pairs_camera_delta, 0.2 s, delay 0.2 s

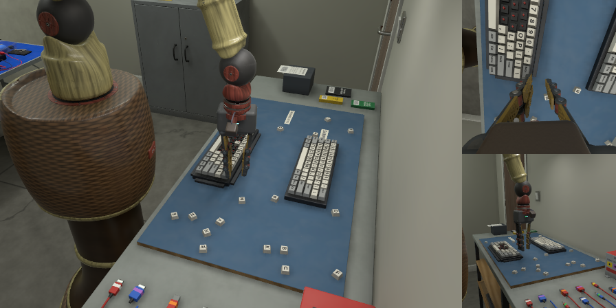R 15 36 969, 0 82 58, 99 7 -10, 28. Base. Camera 657, 0 -82 -57

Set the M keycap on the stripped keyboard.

position x=+12 y=+53 z=-40 rotation rx=-0.3 ry=-6.8 rz=-4.5 grip=-1 | base forward=+0 left=+0 turn_left=+0.0
